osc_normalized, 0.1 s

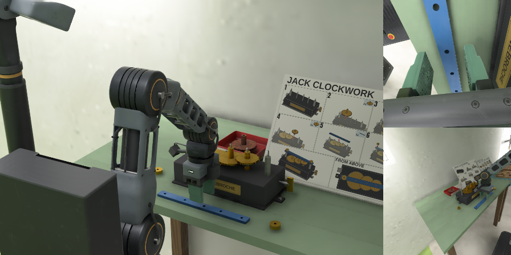R 404 16 46, 1 0 -100, 100 -8 1, 44. Base. Camera -885 -710 893, 79 46 -41, 49 -87 -3

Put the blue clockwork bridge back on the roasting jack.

[0.001, 0.003, -0.004, -0.003, -0.005, 0.003, 0.05, 0.000, 0.000, 0.000]
